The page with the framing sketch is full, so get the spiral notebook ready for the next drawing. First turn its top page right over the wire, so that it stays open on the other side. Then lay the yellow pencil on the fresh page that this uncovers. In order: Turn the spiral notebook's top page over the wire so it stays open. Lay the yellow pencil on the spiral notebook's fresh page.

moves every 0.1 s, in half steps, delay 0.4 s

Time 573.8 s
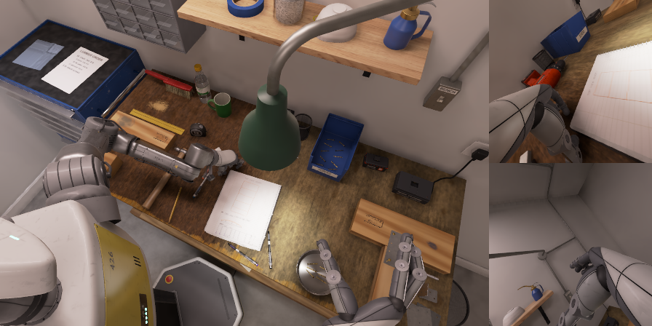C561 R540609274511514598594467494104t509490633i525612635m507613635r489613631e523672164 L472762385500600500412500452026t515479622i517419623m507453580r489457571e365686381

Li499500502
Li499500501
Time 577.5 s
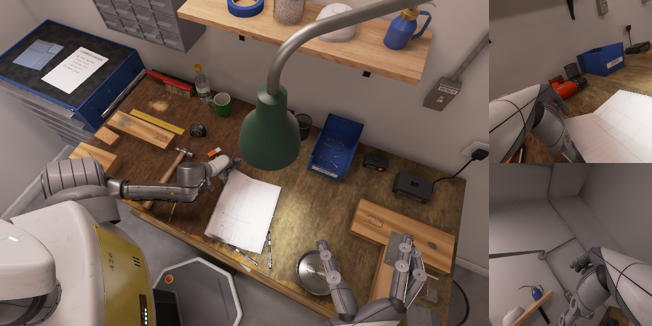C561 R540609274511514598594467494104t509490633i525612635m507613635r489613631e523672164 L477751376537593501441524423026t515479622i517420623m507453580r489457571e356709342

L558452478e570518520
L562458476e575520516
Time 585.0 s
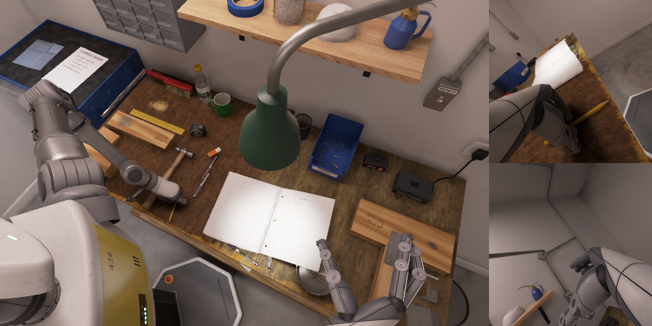C561 R540609274511514598594467494104t509490633i525612635m507613635r489613631e523672164 L416763349502600499402502519006t517465622i519433623m507453580r489457571e343648386

Lt501495500i501504500
Lt501495500i501504500
Lt501495500i500504500
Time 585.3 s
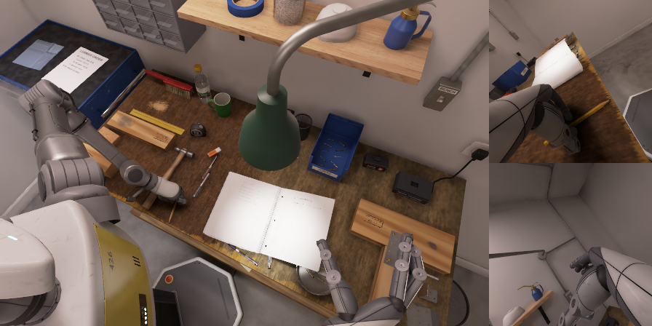C561 R540609274511514598594467494104t509490633i525612635m507613635r489613631e523672164 L416762349502600499402502519005t517465622i518434623m507453580r489457571e343648386

Lt501495500i500504500
Lt500499500i500501500
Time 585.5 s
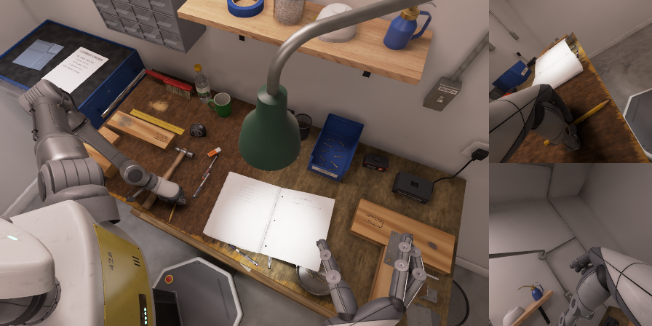C561 R540609274511514598594467494104t509490633i525612635m507613635r489613631e523672164 L415762349502600499402502519000t518461622i519436623m507453580r489457571e343648386

Lt500497498i500503498m500500498r500500499
Lt500496498i501504498m500500497r500500497
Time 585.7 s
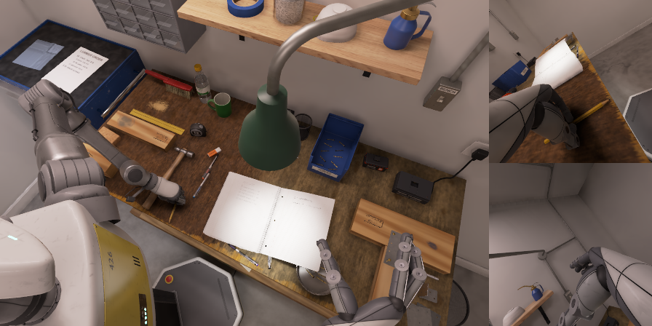C561 R540609274511514598594467494104t509490633i525612635m507613635r489613631e523672164 L415762349502600499402502519000t518459622i519438623m507453580r489457571e343648386

Lt500495498i501505498m500500496r500500497
Lt500495498i501505498m500500496r500500497
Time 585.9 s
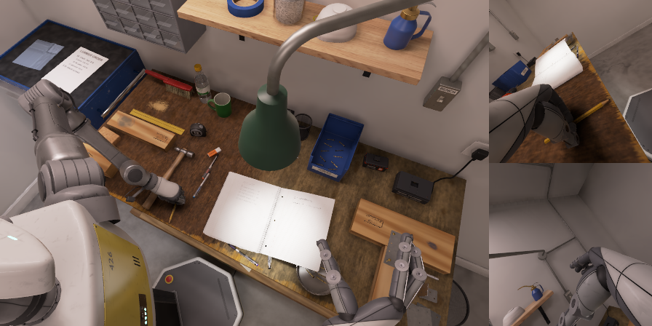C561 R540609274511514598594467494104t509490633i525612635m507613635r489613631e523672164 L415762349502600499402502519000t518457623i519439624m507453580r489457571e343648386

Lt500494498m500500497r500500497
Li501506498m500500497r500500497
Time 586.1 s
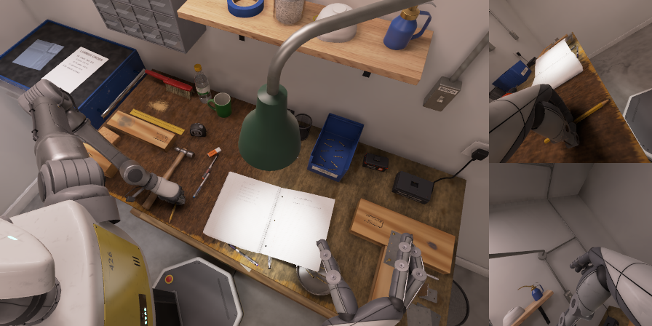C561 R540609274511514598594467494104t509490633i525612635m507613635r489613631e523672164 L415762349502600499402502519000t518457622i519440623m507453579r489457570e343648386

Lt501493497i501507497m500500497r500500497
Lt500492497m500500497r500499497
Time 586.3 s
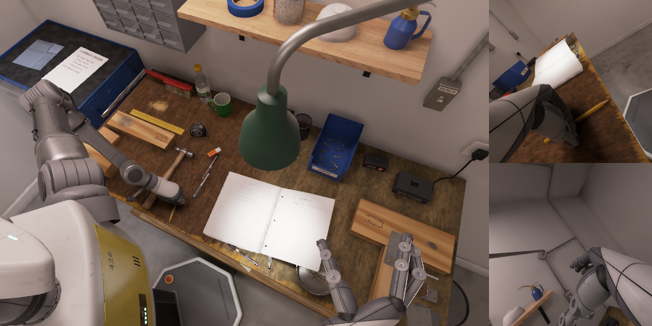C561 R540609274511514598594467494104t509490633i525612635m507613635r489613631e523672164 L415763349502600499402502519000t518457622i519440623m507453577r489457568e343648386

L497492499t501492497m500500497r500499497
L499482498
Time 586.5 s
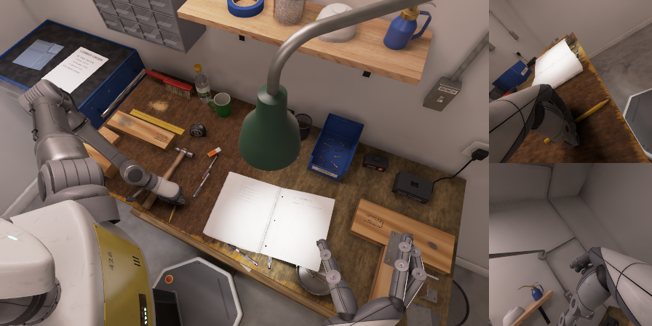C561 R540609274511514598594467494104t509490633i525612635m507613635r489613631e523672164 L415762349502600499402502519000t518457622i519440623m507453575r489456567e343648386

L499472498t500492497m500499498r500499498
L499464498e514466516
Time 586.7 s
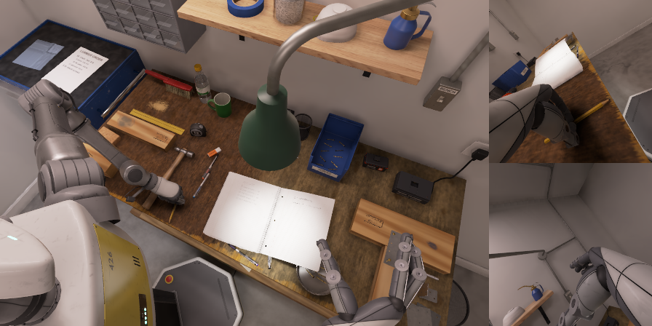C561 R540609274511514598594467494104t509490633i525612635m507613635r489613631e523672164 L415762349502600499402502519000t518457622i519440623m507453572r489456564e343648386

L499462498e513458519
L499464496t500492497m500499498r500499499e512462515
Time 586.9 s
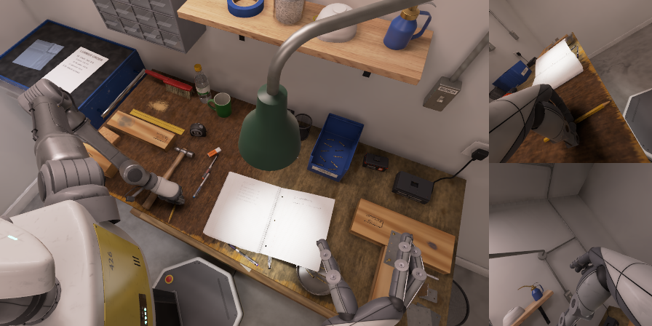C561 R540609274511514598594467494104t509490633i525612635m507613635r489613631e523672164 L415762349502600499402502519000t518457622i519440623m507453571r489456563e343648386

L499476498t500492497
Lt500492497
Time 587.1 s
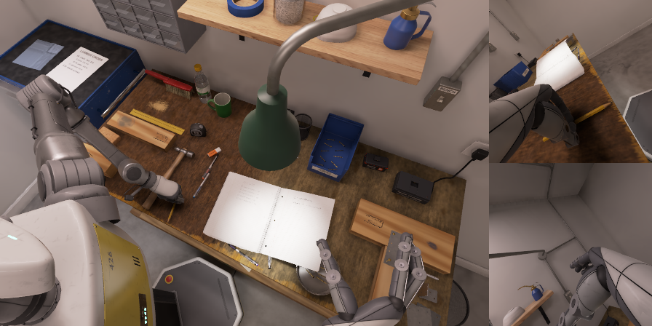C561 R540609274511514598594467494104t509490633i525612635m507613635r489613631e523672164 L415758349502600499402502519000t518457622i519440623m507452570r489455561e343645387

Lt500492497
Lt500492497
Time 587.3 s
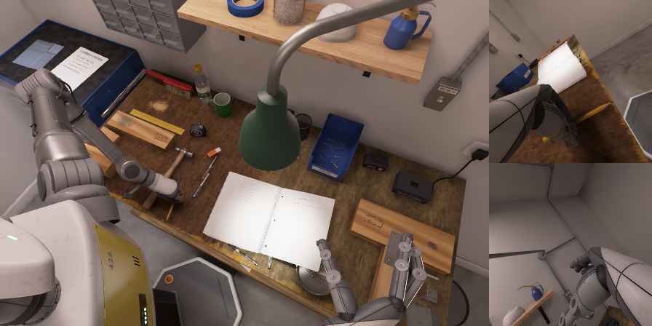C561 R540609274511514598594467494104t509490633i525612635m507613635r489613631e523672164 L415754349502600499402502519000t518457622i519440623m507452569r489455561e345641389

L503498497t500492497
L521494495t500492496
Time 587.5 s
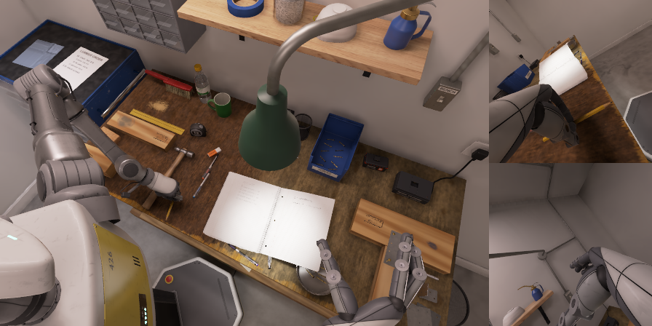C561 R540609274511514598594467494104t509490633i525612635m507613635r489613631e522672164 L415753349502600499402502519000t518457623i519440623m507451568r489454560e346638390

L544490493t500492496
L575486491t500492496
L597484487t500492497
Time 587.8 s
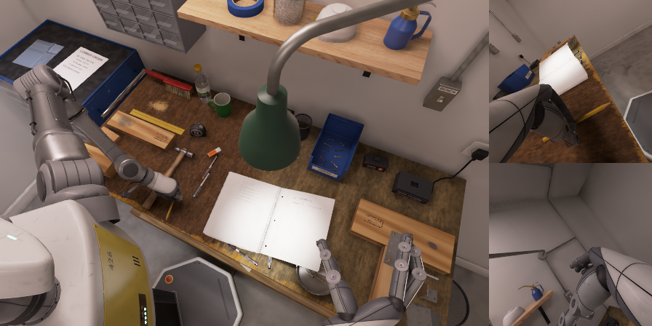C561 R540609274511514598594467494104t509490633i525612635m507613635r489613631e522672164 L415753349502600499402502519000t518456623i519440623m507451567r489454560e346638390

L605484487t500492497
L607484484t500492497
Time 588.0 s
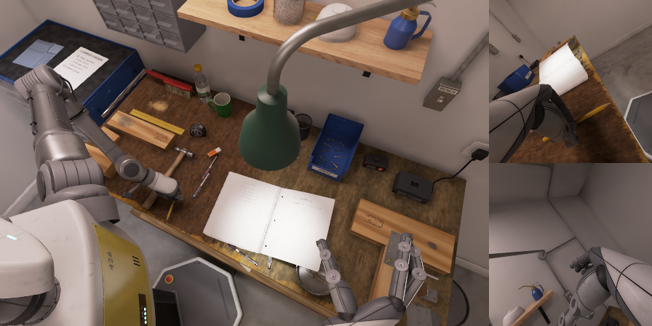C561 R540609274511514598594467494104t509490633i525612635m507613635r489613631e522672164 L417752349502600499402502519000t518456623i519440623m507451567r489454560e347639391

L607488484t500492497e583546526
L607494484t500492497e588550522
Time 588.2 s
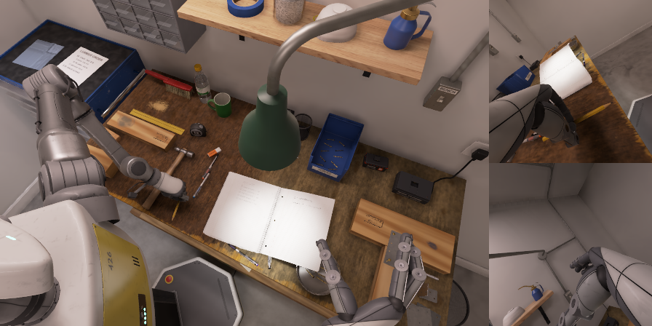C561 R540609274511514598594467494104t509490633i525612635m507613635r489613631e522672164 L422752348502600499402502519000t518456622i519440623m507451567r489454560e352641393

L607504486t500492496
L607510484t500492496
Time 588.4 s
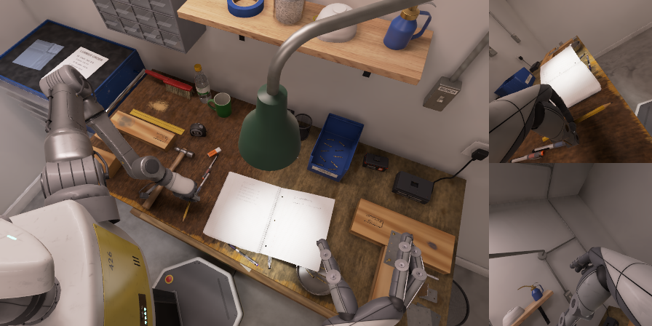C561 R540609274511514598594467494104t509490633i525612635m507613635r489613631e523672164 L436750347502600499402502519000t518456623i519440623m507451567r489454560e360645397

L607514484t500492496
L603518485t500492497
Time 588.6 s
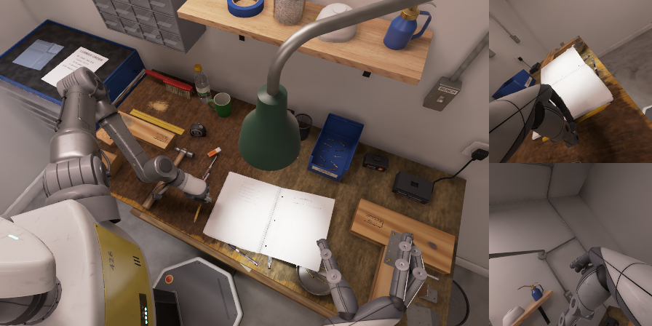C561 R540609274511514598594467494104t509490633i525612635m507613635r489613631e523672164 L447749345502600499402502519000t518456623i519440623m507451567r489454560e368650399

L581526489t500492497
L554532492t500492497
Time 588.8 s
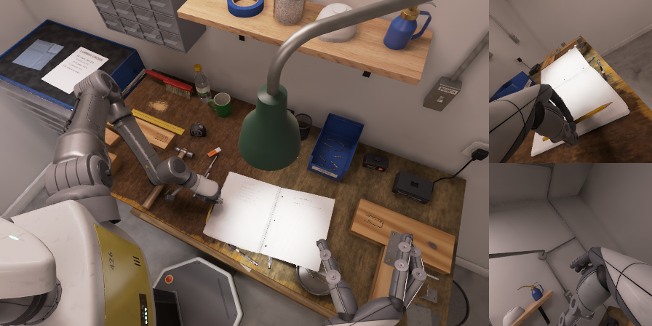C561 R540609274511514598594467494104t509490633i525612635m507613635r489613631e523672164 L458749344502600499402502519000t518456623i519440623m507451567r489454560e377656401

L528530495t500492497
L511524496t500492496e516520492
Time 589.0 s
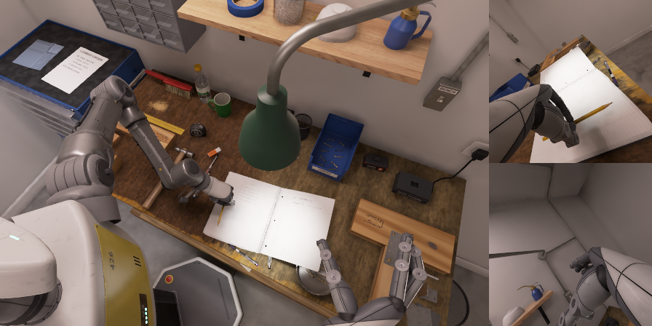C561 R540609274511514598594467494104t509490633i525612635m507613635r489613631e523672164 L470751342502600499402502519000t518456622i519440623m507451567r489454560e386662401

L504518499t500492496
L502512499t499492496
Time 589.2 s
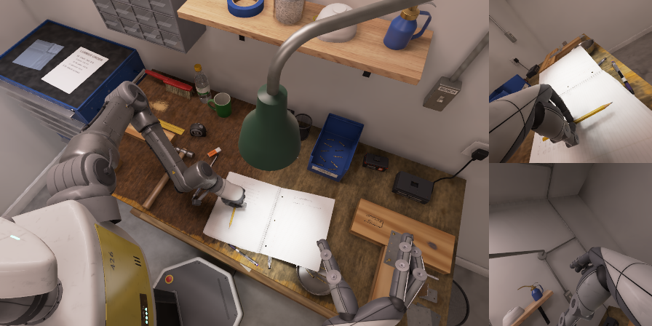C561 R540609274511514598594467494104t509490633i525612635m507613635r489613631e523672164 L479754341501600499402502519000t518456623i519440623m507451567r489454560e394668400

Lt499492497
L499500498t499492497
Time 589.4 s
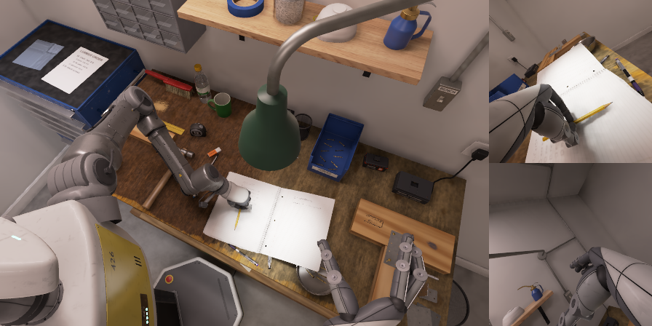C561 R540609274511514598594467494104t509490633i525612635m507613635r489613631e523672164 L483757341502600499402502519000t518456623i519440623m507451567r489454560e397671399

L497500499t499492497
Lt499492497
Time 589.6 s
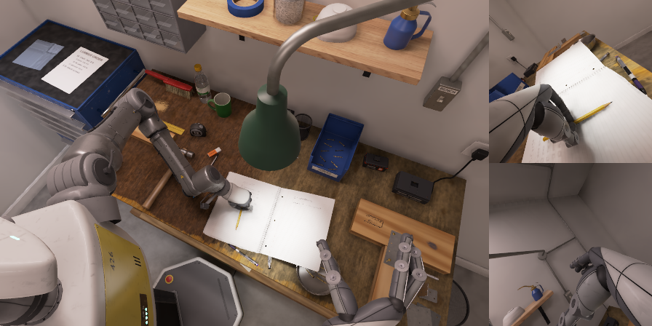C561 R540609274511514598594467494104t509490633i525612635m507613635r489613631e523672164 L484759341502600499402502519000t518456622i519440623m507451567r489454560e398673398

Lt499492496
Lt499492496
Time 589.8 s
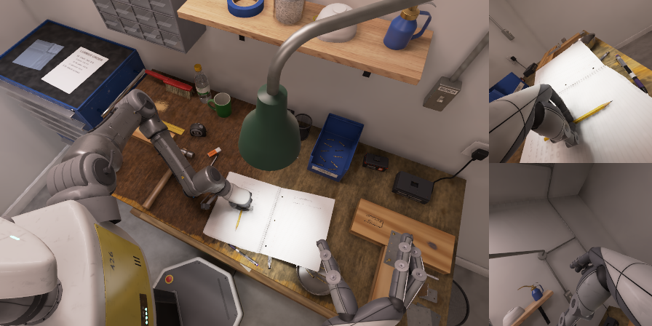C561 R540609274511514598594467494104t509490633i525612635m507613635r489613631e523672164 L484760341502600499402502519000t518456622i519440623m507451567r489454560e398673398

Lt500496498i501504498
Lt500500501i500501500
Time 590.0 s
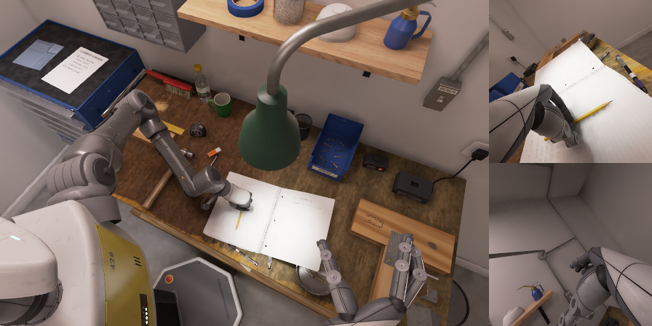C561 R540609274511514598594467494104t509490633i525612635m507613635r489613631e523672164 L484761341502600499402502519000t518457623i519440623m507451567r489454560e398673398

Lt500501500i500499500
hold
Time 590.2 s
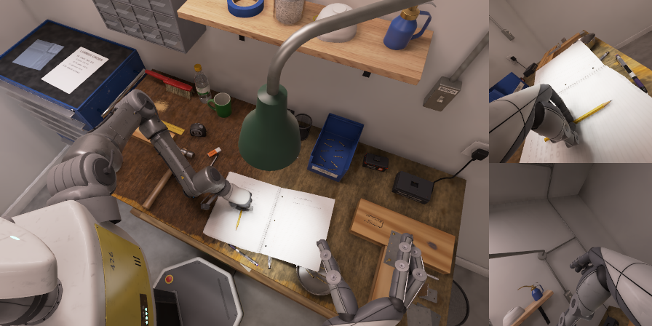C561 R540609274511514598594467494104t509490633i525612635m507613635r489613631e523672164 L484761341502600499402502519000t518457623i519440624m507451567r489454560e398673398

Lt500501500i500499500
Lt500501500i500498500
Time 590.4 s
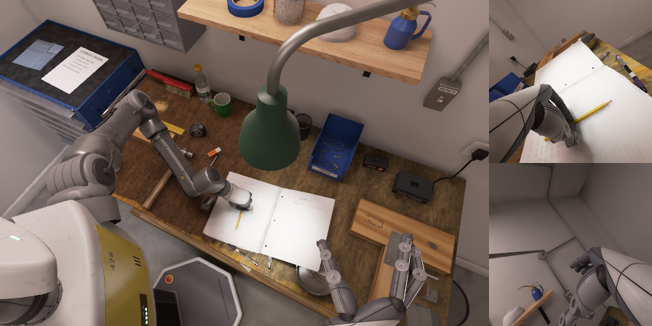C561 R540609274511514598594467494104t509490633i525612635m507613635r489613631e523672164 L484761341502600499402502519000t518457622i519440623m507451567r489454560e398673398

Lt499506500i499494500m500500501r500500501
Lt499509500i499492500m500501506r500502505
Lt499506500i499495500r500501506
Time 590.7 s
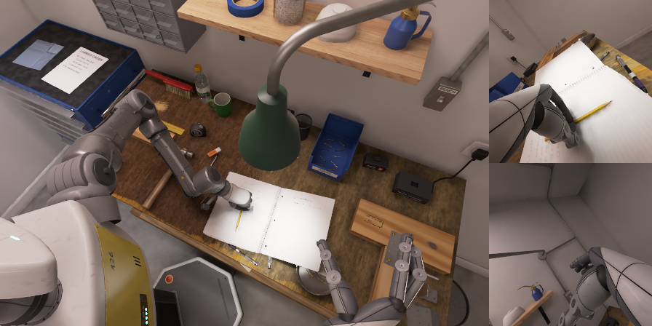C561 R540609274511514598594467494104t509490633i525612635m507613635r489613631e523672164 L484760341502600499402502519000t518458623i519439624m507451567r489454560e398673398

Lm500500506r500501506
L499492498m500500506r500501506
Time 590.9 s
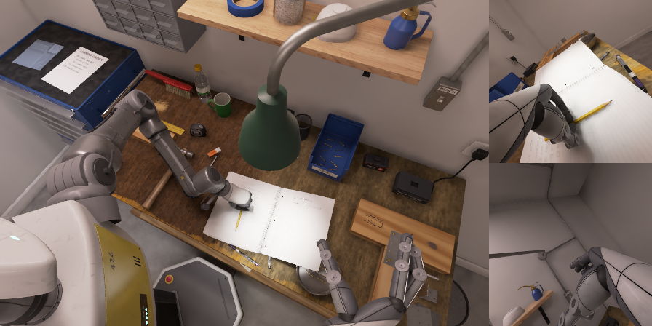C561 R540609274511514598594467494104t509490633i525612635m507613635r489613631e523672164 L484761341502600499402502519000t518459623i519438624m507451567r489454560e398673398

L497480499m500500506
L497464499t499504500i499497500m500500502r500501503
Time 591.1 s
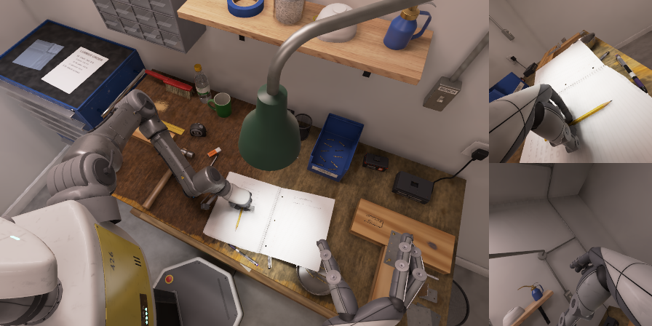C561 R540609274511514598594467494104t509490633i525612635m507613635r489613631e523672164 L484761341502600499402502519006t517464623i518432624m507452571r489455563e398673398

L499448498501500496500t499507500i499493500m500500502
L497438499504500488500t499510500i499491500
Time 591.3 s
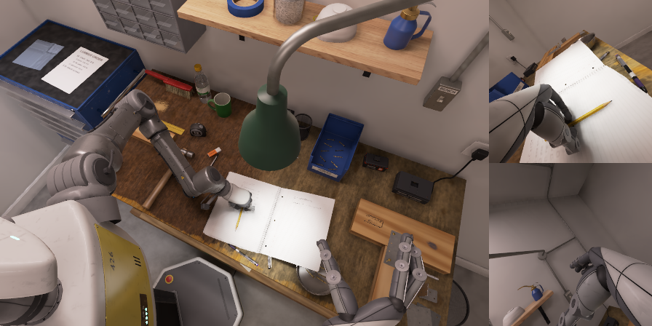C561 R540609274511514598594467494104t509490633i525612635m507613635r489613631e523672164 L484760341502600499402502519007t517465623i518432624m507452574r489455567e398673398

L495434498509500478500t498511500i499490500
L492438496510500469500t498510500i499491501e454498495
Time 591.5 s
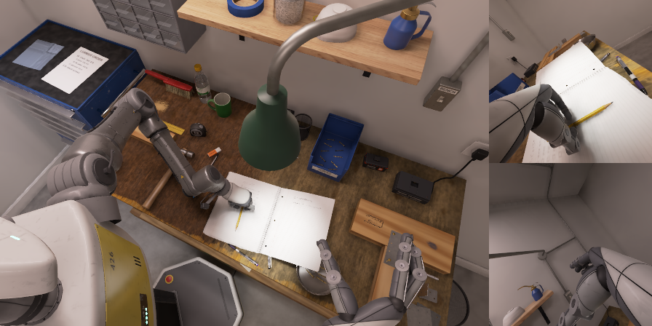C561 R540609274511514598594467494104t509490633i525612635m507613635r489613631e523672164 L484758341502600499402502519007t517466623i518432624m507452578r489456570e398672399

L492444496512500466500
L492450496512500466500
